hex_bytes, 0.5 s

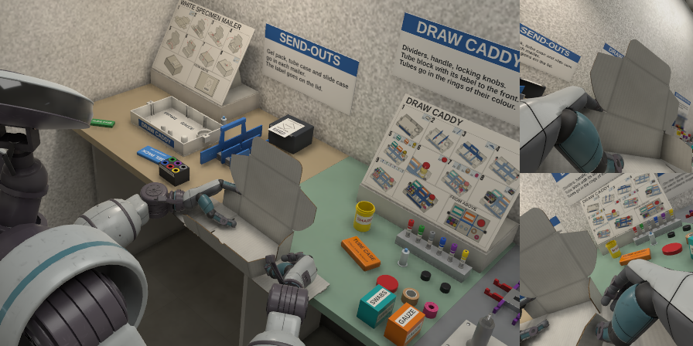R 123 1063 1152, -44 52 73, 86 1 51, 31, tips 21 32 154, 30 83 154, 6 83 154. L 13 1079 1382, 83 34 -44, -56 52 -64, 59, tips 28 -20 153, 30 -100 155, 6 -99 154. Base. Camera 1963, 4 56 83, 100 -7 0

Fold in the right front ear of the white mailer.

960787A118817F47BCC3A80580E7F680080080080080080080080080080080080076A800800800800800800800800800800800800
